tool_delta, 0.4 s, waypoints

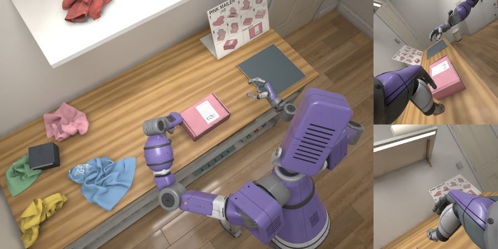R 341 1206 727, -91 32 25, 15 -31 94, 45, tips 15 17 124, 24 76 125, 7 77 125, -10 40 66. L -30 1220 514, 1 100 7, -69 6 -72, 27, tips 15 -18 125, 15 -76 126, 6 -44 75, -10 -40 66. Base. Camera 2212, 2 92 40, 100 -2 0

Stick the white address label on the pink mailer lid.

R500500500500500500499t500500500i500500500m500499500r500500500 L497511497499500500505t500503500i500497500m500500500r500500500 B500500500
